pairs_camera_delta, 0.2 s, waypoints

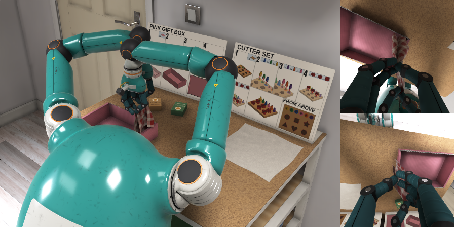R -122 -13 1348, 0 79 61, -87 -30 39, 0, tips 0 -6 144, 12 5 146, -12 6 146. L -107 -54 1421, -2 87 49, 96 16 -23, 0, tips 0 3 143, 12 -8 142, -12 -4 147. Base. Camera 897, 0 -85 -53

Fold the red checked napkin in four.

R: position x=+30 y=+9 z=-19 rotation rx=-0.2 ry=-7.4 rz=-4.8 thumb thumb_x=+0 thumb_y=+8 thumb_z=-3 index index_x=+0 index_y=-7 index_z=-3 middle middle_x=+0 middle_y=-8 middle_z=-3 | L: position x=+18 y=+8 z=-18 rotation rx=+0.0 ry=-7.1 rz=-4.4 thumb thumb_x=+0 thumb_y=-19 thumb_z=-12 index index_x=+0 index_y=+8 index_z=-3 middle middle_x=+0 middle_y=+21 middle_z=-11
